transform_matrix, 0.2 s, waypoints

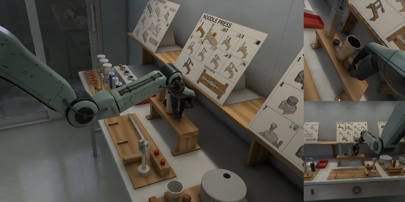R 751 177 143, 1 0 -100, 85 53 1, 10, tips 17 36 149, 23 75 151, 8 53 84, -14 50 75. Camera 280 -692 746, 32 81 -49, 94 -35 2
matrix: -0.528 0.849 0.005 0.751 0.849 0.528 0.003 0.177 0.000 0.006 -1.000 0.143; gripper: 0.010; thumb: 0.017 0.036 0.149; index: 0.023 0.075 0.151; middle: 0.008 0.053 0.084; ring: -0.014 0.050 0.075

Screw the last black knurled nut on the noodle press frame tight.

matrix: -0.527 0.850 0.004 0.751 0.850 0.527 0.002 0.177 0.000 0.005 -1.000 0.144; gripper: 0.011; thumb: 0.020 0.033 0.149; index: 0.021 0.078 0.151; ring: -0.014 0.050 0.074
